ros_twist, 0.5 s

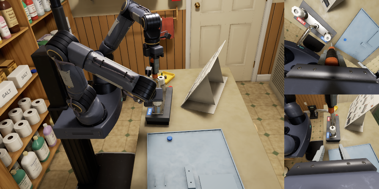R 390 -246 281, 0 71 -71, 100 0 0, 47. L 399 -71 327, 0 -10 -99, 55 -83 9, 29. Base. Camera 489 -1052 867, -14 81 -57, 99 10 -10

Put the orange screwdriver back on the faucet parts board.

right_twist: {linear: {x: 0.000, y: 0.000, z: 0.000}, angular: {x: 0.00, y: 0.00, z: 0.00}}
right_gripper: {position: 0.047}
left_twist: {linear: {x: -0.005, y: -0.053, z: -0.005}, angular: {x: -0.35, y: 0.32, z: 1.49}}
left_gripper: {position: 0.000}
cmd_vel: {linear: {x: 0.000, y: 0.000}, angular: {z: 0.000}}
